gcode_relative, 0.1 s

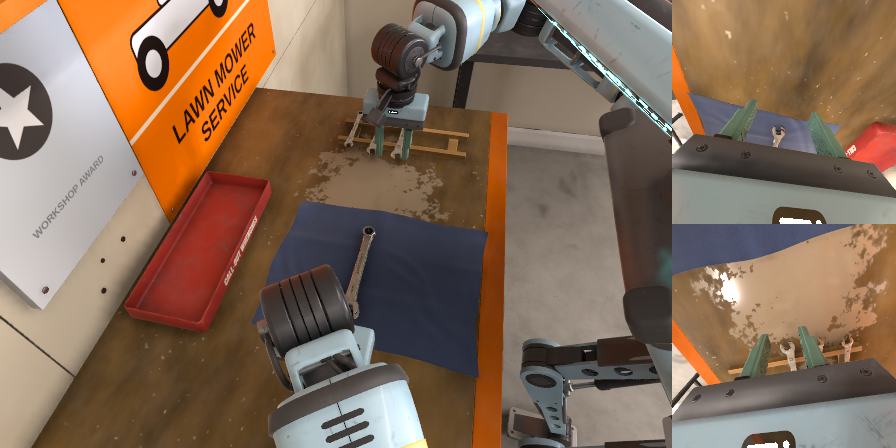R 529 -248 918, 1 1 -100, 100 1 1, 40. L 520 217 946, 0 -18 -98, 100 1 0, 72. Base. Camera 420 443 1518, 21 -61 -76, -96 -27 -5

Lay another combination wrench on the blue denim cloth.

T1 G91 G1 X-0.5 Y-25.6 Z-0.5
